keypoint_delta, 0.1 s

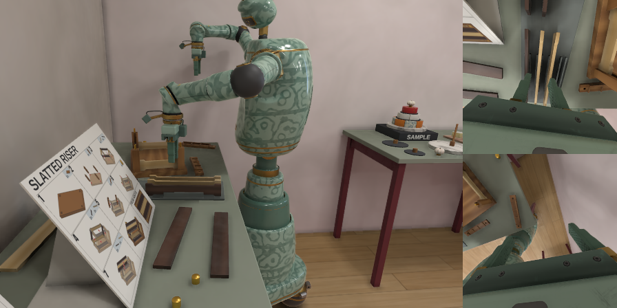R -179 114 1758, 0 100 1, 1 -1 100, 110. L -187 351 1032, 0 100 0, 7 0 100, 35. Base. Camera 485, 1 31 95, 100 -4 0

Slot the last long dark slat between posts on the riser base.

R500500500500500500500500500 L510500473495501500507501499 B500500500
